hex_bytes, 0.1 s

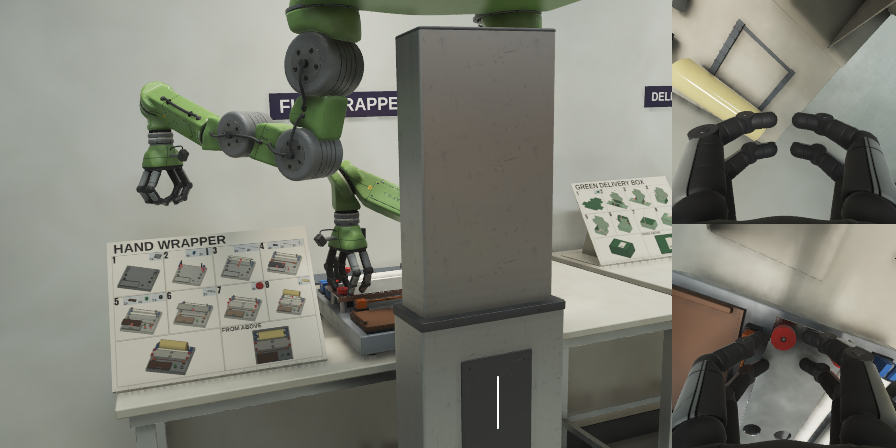R 15 352 1283, -1 100 0, -62 -1 78, 39, tips 18 -28 147, 18 28 146, -18 26 147, -18 -26 146. L -425 151 1367, 0 100 0, -60 0 -80, 14, tips 18 15 131, 18 -15 131, -18 -15 130, -18 15 131. Base. Camera 462, -1 15 99, 100 4 0

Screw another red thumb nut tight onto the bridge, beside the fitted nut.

7FB80B8008028036E4AFA800800800800800800800800800800800800800800800800800800E41800800800800800800800800800800800800800800800
